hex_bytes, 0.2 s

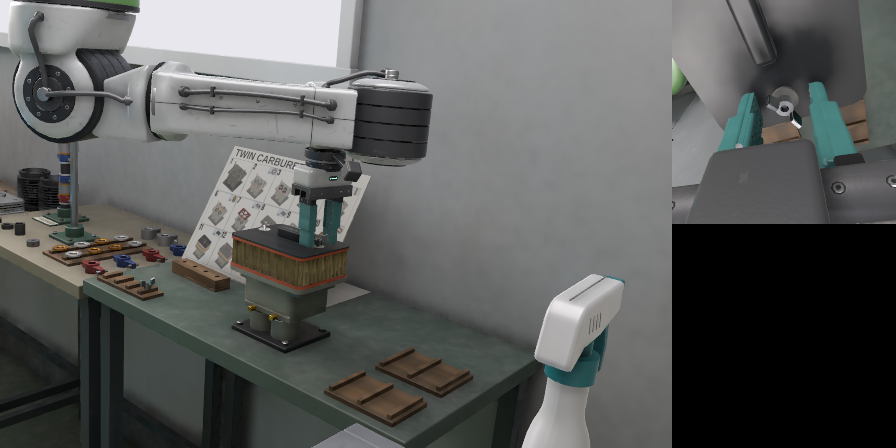R -4 309 1137, 0 100 0, 75 0 66, 41. Base. Camera 1306, 2 24 97, 100 -8 0

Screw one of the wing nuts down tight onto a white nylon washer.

8018027F88008012B891B800800800
